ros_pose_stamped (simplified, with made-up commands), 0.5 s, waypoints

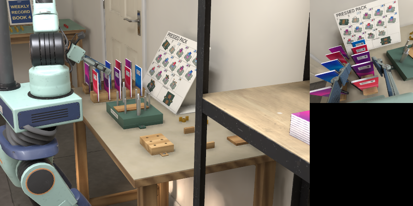R 388 383 143, 83 -10 -55, -12 -99 0, 78. Camera -421 -1491 662, 47 82 -32, 87 -49 0
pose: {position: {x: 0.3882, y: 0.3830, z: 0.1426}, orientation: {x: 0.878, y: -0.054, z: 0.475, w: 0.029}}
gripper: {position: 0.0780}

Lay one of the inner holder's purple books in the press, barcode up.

pose: {position: {x: 0.3962, y: 0.3707, z: 0.2716}, orientation: {x: 0.895, y: -0.058, z: 0.441, w: 0.028}}
gripper: {position: 0.0721}
